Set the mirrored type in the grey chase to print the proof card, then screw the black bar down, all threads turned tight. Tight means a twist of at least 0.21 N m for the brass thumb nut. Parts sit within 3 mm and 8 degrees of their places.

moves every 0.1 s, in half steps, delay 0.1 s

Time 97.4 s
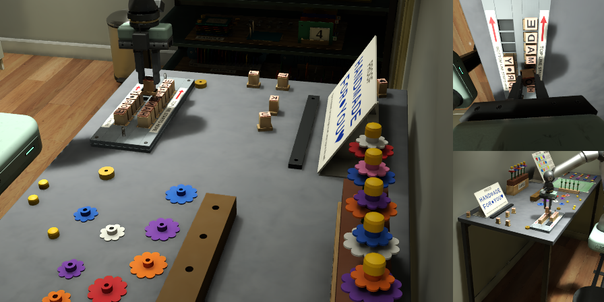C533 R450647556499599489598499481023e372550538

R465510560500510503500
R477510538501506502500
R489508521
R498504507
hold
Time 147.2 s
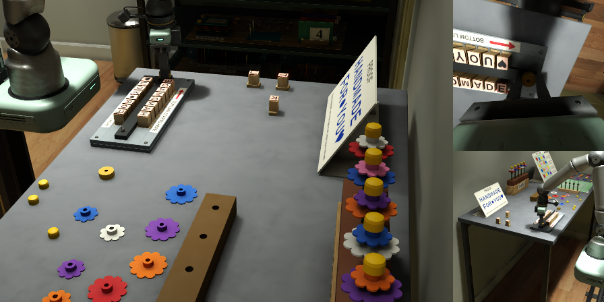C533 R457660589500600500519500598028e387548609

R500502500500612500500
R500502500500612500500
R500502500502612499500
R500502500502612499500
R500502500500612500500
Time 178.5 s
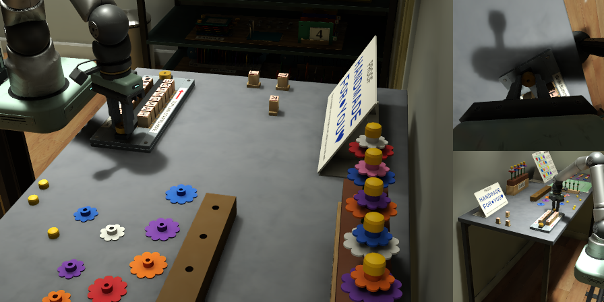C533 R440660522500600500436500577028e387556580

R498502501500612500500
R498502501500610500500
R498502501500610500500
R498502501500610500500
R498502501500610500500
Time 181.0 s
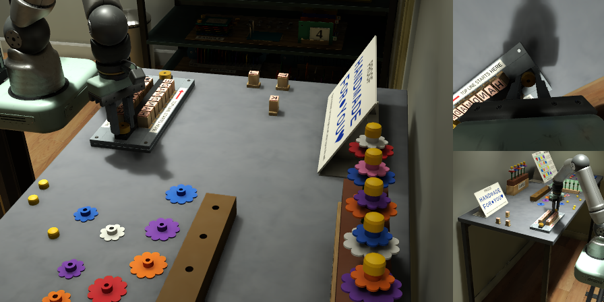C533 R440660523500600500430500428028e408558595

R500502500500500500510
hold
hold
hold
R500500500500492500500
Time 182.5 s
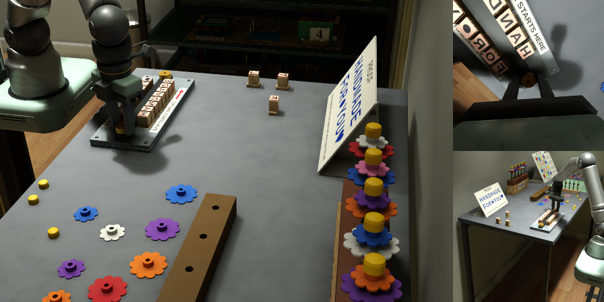C533 R440660522500600500587500451038e398556589

R500500500502390499500
R500500500500390500500
R500500500498390501500
R500500500500390500500
R500500500500390500500
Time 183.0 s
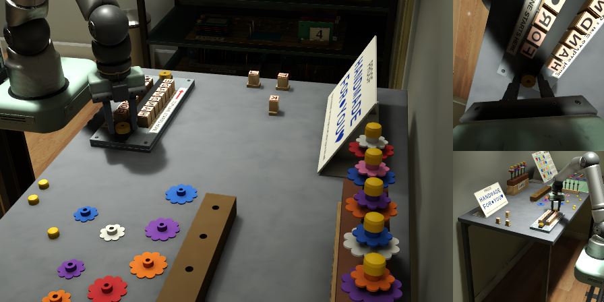C533 R440660523500600500586500552038e394556586

R500500500500390500500
R500500500500390500500
R500500500500390500500e479500483
R500500500500390500500
R500500500500390500500
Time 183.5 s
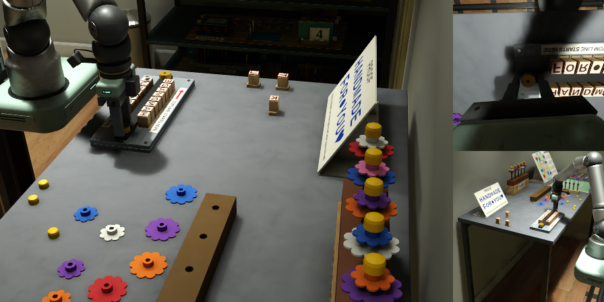C533 R440660522500600500497500600038e389556582

R501500502500390500500
R500500500500390500500
R500502500500390500500
R500502500500388500500
R500500500500388500500
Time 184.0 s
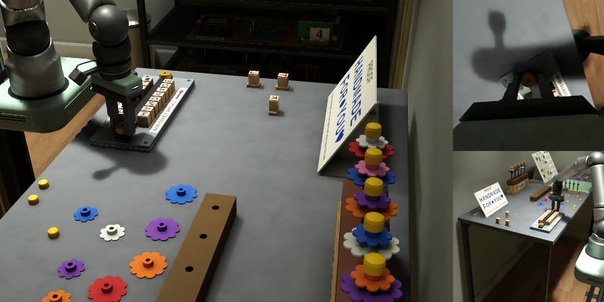C533 R440661522500600500411500546038e385556578

R500498500500390500500
R500500500500390500500
R500500500500396500500
R500500500500428500500
R500500500500462500494
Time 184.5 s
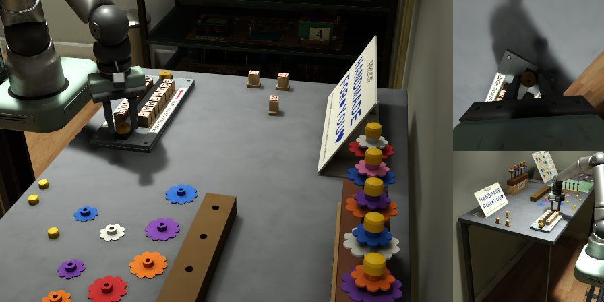C533 R440660522500600500410500456038e381557574

hold
R500500500500496500494
R500500500
R500500500500508500500
R500500500502548499500
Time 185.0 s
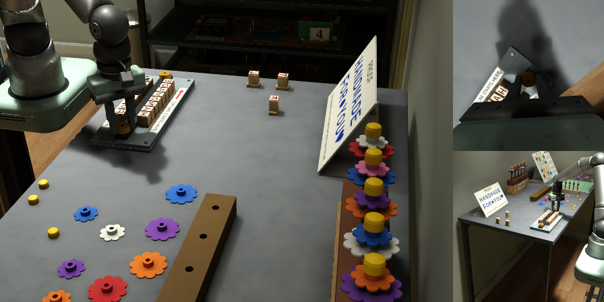C533 R440660522500600500412500452030e380557574

R500500500499588498494
R500500500500606500500
R500500500500608500500
R500500500500608500500
R500500500500608500500
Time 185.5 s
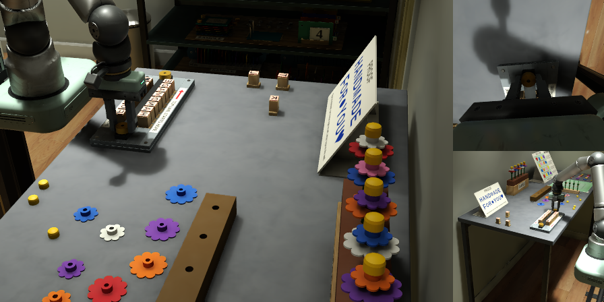C533 R440660522500600500410500543029e385556578

R500500500500608500500
R500500500500608500500
R498500501500610500500
R498500501500610500500
R498500501500608500500e509500508
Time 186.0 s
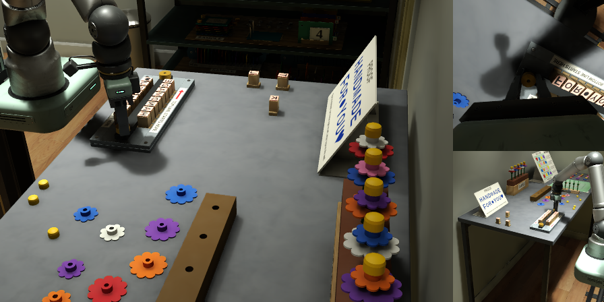C533 R440661522500600500492500600029e390556582

R498500501500608500500
R498500501500608500500
R498500501500608500500
R498500501500608500500
R498500501500608500500
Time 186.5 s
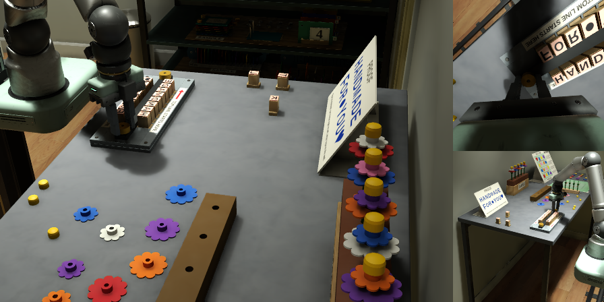C533 R440661522500600500575500566029e392556584

R498500501500610500500
R500500503500610500500
R500500503500608500500
R500500503500608500500
R500500503500608500500
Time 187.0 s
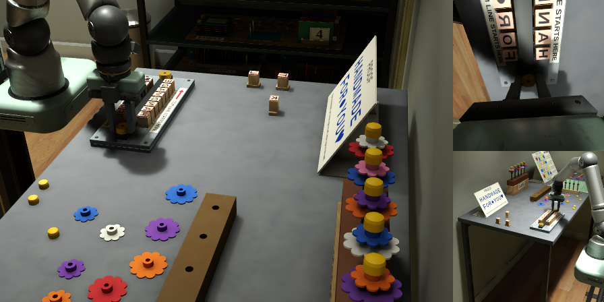C533 R440661522500600500591500458029e398556588

R500500503502608499500
R501500502502608499500
R501500502500608500500
R501500502500610500500
R501500502500602500500
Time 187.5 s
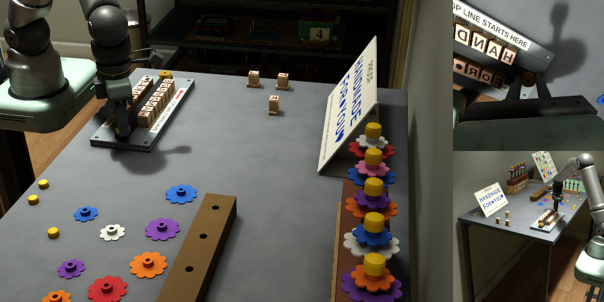C533 R440661522500600500510500400029e403557592

R501500502500572500500
R501500502500538500500
R500500500500514500500
hold
R500500500500500500500
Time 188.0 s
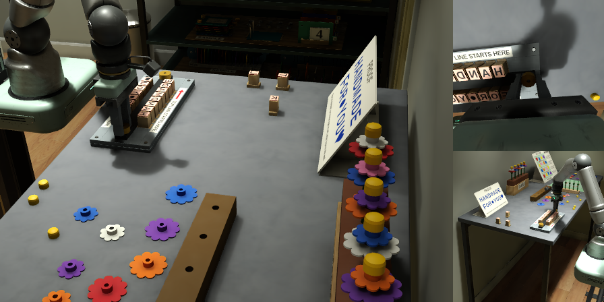C533 R440661522500600500474500403029e405558594

hold
R501500502500500500510
R501500502500500500509
R500500500
hold
R500500500500492500500
R500500500500454500500
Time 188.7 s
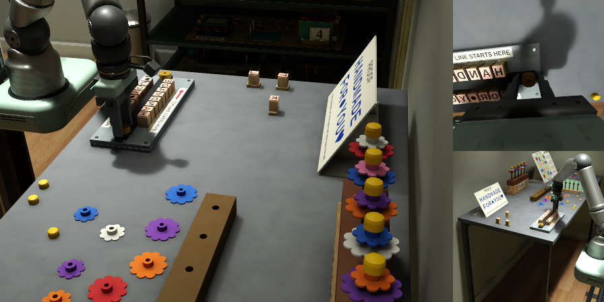C533 R440661523500600500475500403038e405558594

R499500498500414500500
R499500498500394500500
R500500500500390500500
R501500502500392500500
R500500500500392500500e477496483
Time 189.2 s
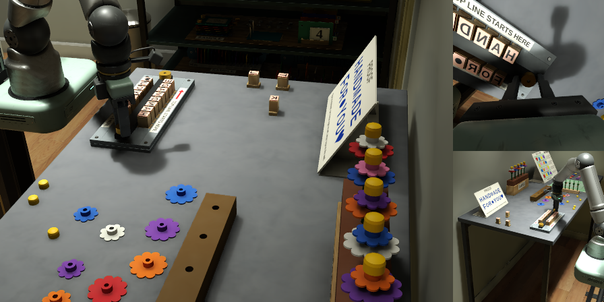C533 R440661522500600500548500412038e401557591

R500500500500392500500
R500500500500392500500
R501500502500390500500
R500500500500392500500
R500500500500392500500
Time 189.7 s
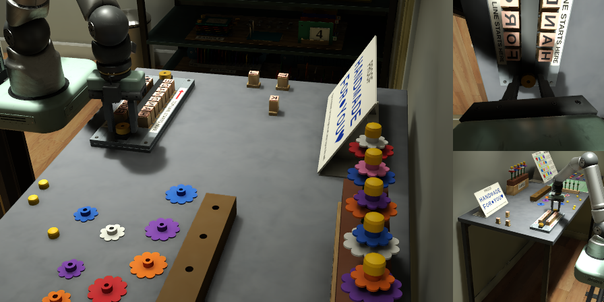C533 R440661523500600500600500497038e396556587

R500500500500390500500
R500500500500392500500
R500500500500392500500
R500500500500392500500
R500500500500392500500
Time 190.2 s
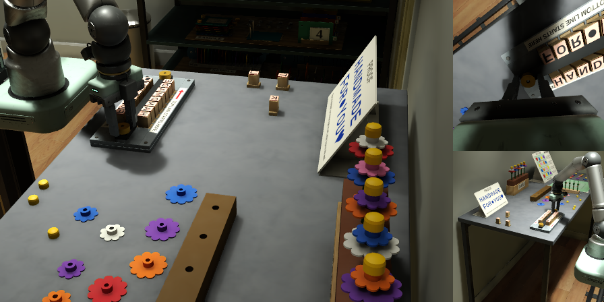C533 R440661523500600500544500590038e391556583

R500500500498390501500
R500500500500392500500
R500500500500392500500
R499500498500392500500
R500500500500392500500
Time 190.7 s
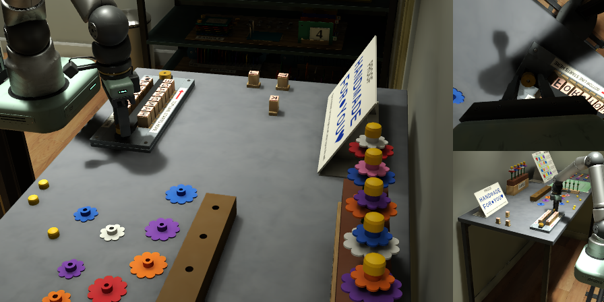C533 R440661522500600500445500583038e387556580

R500500500500392500500
R500500500500392500500e478504482
R500500500500392500500
R500500500500392500500
R501500502500398500500
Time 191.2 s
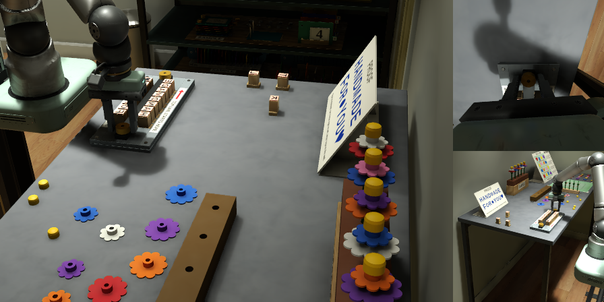C533 R440661522500600500400500495038e382557575

R500502500500428500500
R500500500500462500494
R500500500500484500500
R500500500502496499494
hold
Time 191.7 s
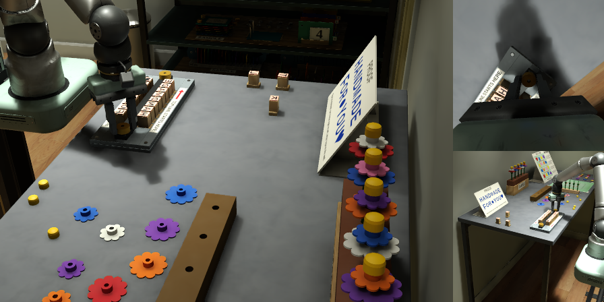C533 R440661522500600500414500450030e380558574

R500500500499502498494
hold
R500500500500508500500
R500500500500546500500
R500500500500588500500
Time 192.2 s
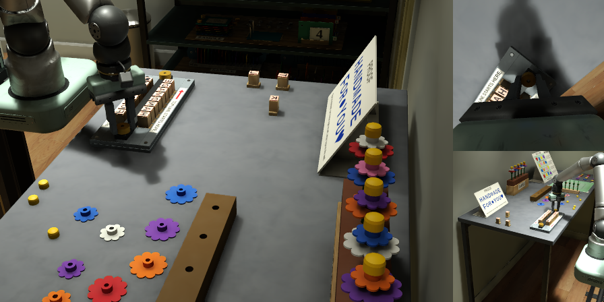C533 R440661522500600500410500456029e381557575

R500500500500606500500
R500500500500608500500
R500500500500608500500
R500500500500608500500
R500500500500608500500
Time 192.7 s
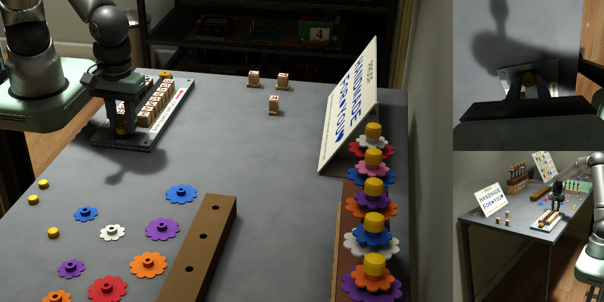C533 R440661522500600500415500552029e386556579

R500500500500608500500
R500500500500608500500
R498500501500610500500
R498500501500610500500
R498500501500608500500
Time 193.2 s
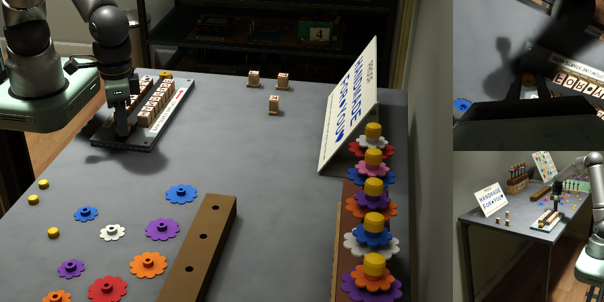C533 R440661522500600500502500600029e390556582

R498500501500608500500
R498500501500608500500
R498500501500610500500
R498500501500610500500
R498500501500608500500
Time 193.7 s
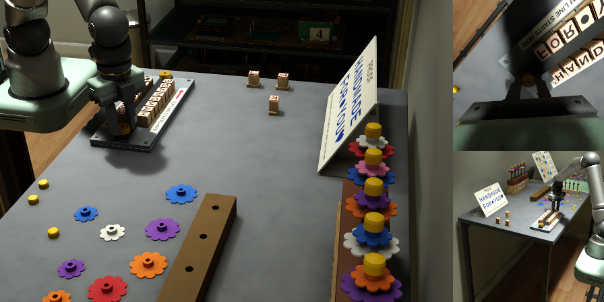C533 R440661522500600500588500548029e395556586

R500500503500608500500e509500508
R500500503500608500500
R500500503500608500500
R500500503500608500500
R500500503500608500500
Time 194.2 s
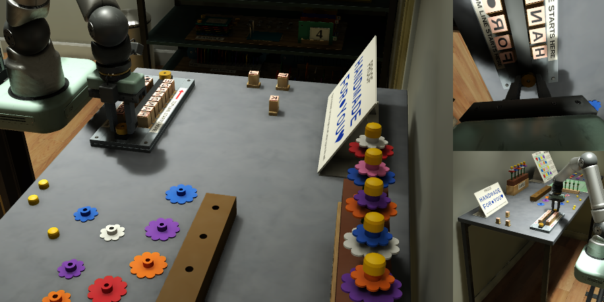C533 R440661522500600500586500449029e399556589

R501500502500608500500
R501500502500608500500
R501500502500608500500
R501500502500604500500
R501500502500572500500
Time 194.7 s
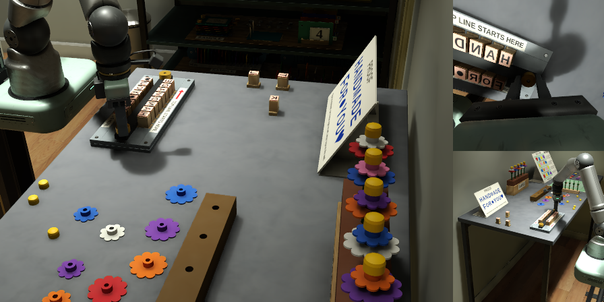C533 R440661522500600500500500400029e404557593

R500500500500538500500
R500500500500516500500
hold
hold
R500500500500498500510
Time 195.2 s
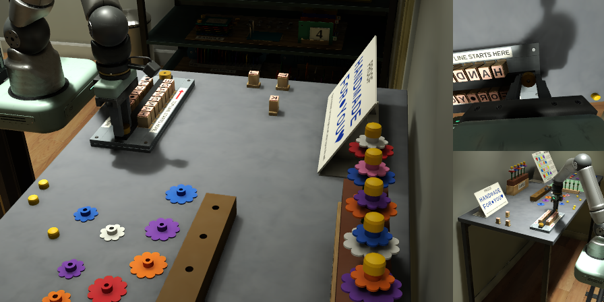C533 R440661522500600500473500404029e405558593

R500500500500498500509
hold
hold
R500500500500494500500
R500500500500456500500
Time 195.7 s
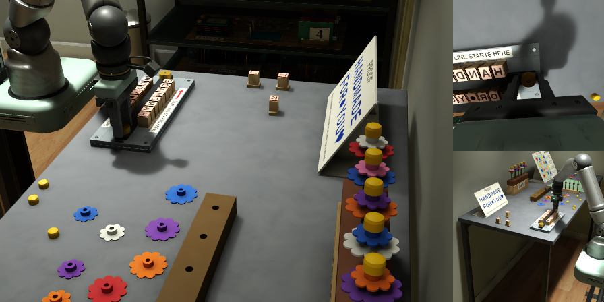C533 R440661522500600500475500403038e405558593

R500500500500414500500
R500500500500396500500
R500500500500392500500
R500500500500392500500
R500500500500394500500
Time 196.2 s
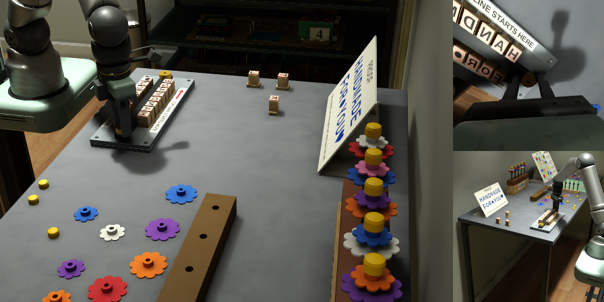C533 R440661522500600500556500417038e401557591

R501500502500394500500
R500500500500392500500
R500500500500392500500
R500500500500394500500
R500500500500394500500
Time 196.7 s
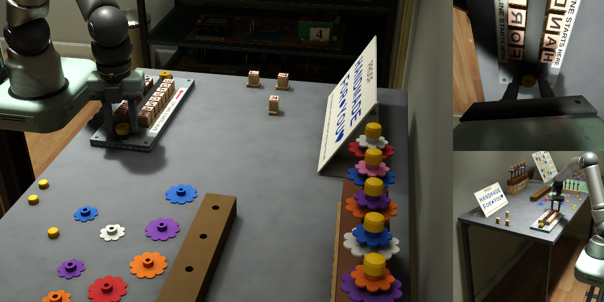C533 R440661522500600500599500515038e396556587

R500500500500392500500
R500500500500394500500
R500500500500394500500
R500500500500392500500
R500500500498392501500e481500485
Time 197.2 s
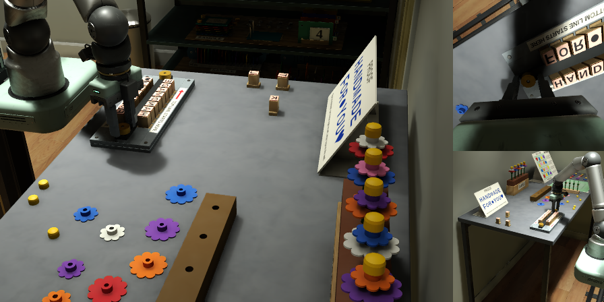C533 R440661522500600500548500588038e392556584

R500500500500392500500
R500500500500400500500
R500500500500430500500
R500500500500462500494
R500500500500484500500
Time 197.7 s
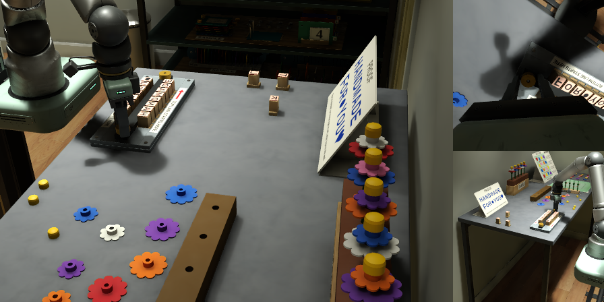C533 R440661522500600500464500593032e388556580

R501500502500496500494
hold
R500500500500510500494
R500500500500550500500
R500500500500592500500
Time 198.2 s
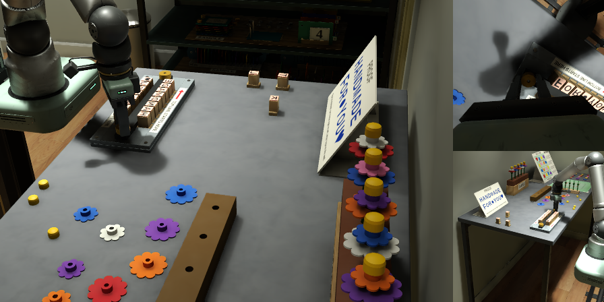C533 R440661522500600500478500598030e389556581

R498500501500610500500
R498500501500614500500
R498500501500614500500
R498500501500616500500
R498500501500616500500
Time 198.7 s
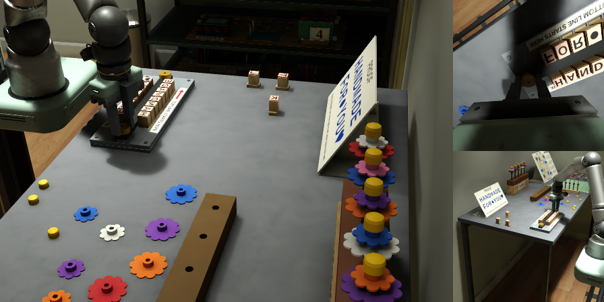C533 R440661522500600500568500573030e392556584

R498500501500614500500
R498500501500614500500
R498500501500614500500
R500500500500616500500
R500500500500608500500
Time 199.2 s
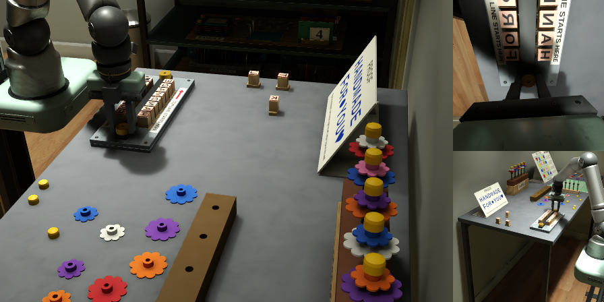C533 R440661522500600500593500462030e398556588

R500500500500576500500
R500500500500540500500
R500500500500516500500
hold
hold
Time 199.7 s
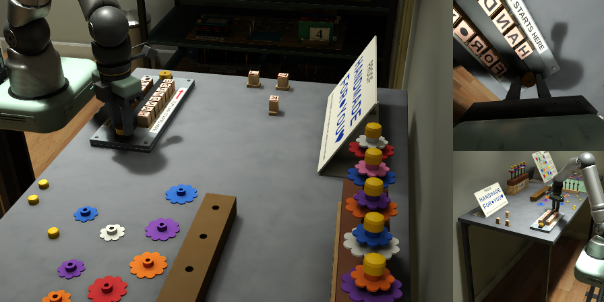C533 R440661522500600500571500430030e400556590

R500500500500528500500
R500500500500552500500
R500498500500538500500
R500498500500514500500e496498498
hold
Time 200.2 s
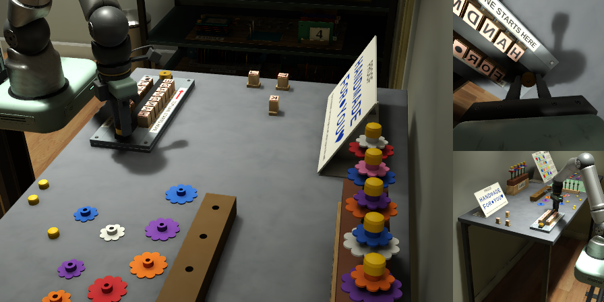C533 R440661522500600500553500415030e401556590

hold
hold
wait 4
R500498500500532500500
R500498500500556500500
R500498500500542500500
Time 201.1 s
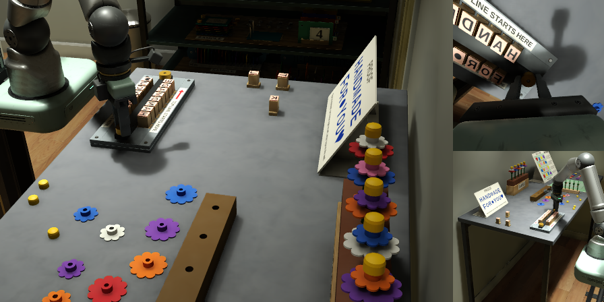C533 R440661522500600500534500406029e402557591

hold
R500498500500502500504
hold
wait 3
R500498500500530500500
R500498500500554500500
